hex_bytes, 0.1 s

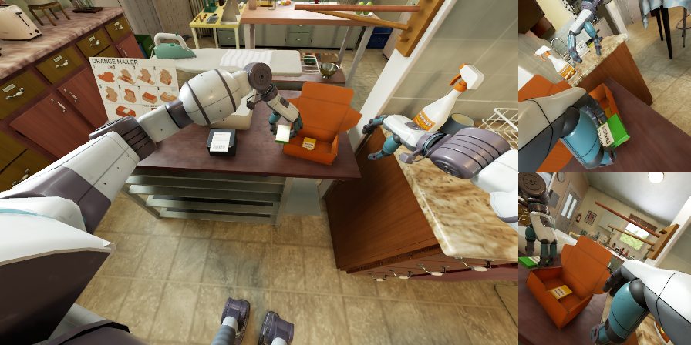R 390 433 431, -10 92 38, -3 -38 92, 74, tips 22 10 153, 29 106 155, 6 105 155. L 105 509 567, 2 100 9, -98 0 22, 51, tips 22 -22 153, 30 -93 155, 6 -93 155. Base. Head 18 55. Camera 624, 0 82 57, 100 0 0

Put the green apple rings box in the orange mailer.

8008008008008008005F28008008008008008008008008007C56D681081A7FA859B21800800800800800800800800800800800800800800
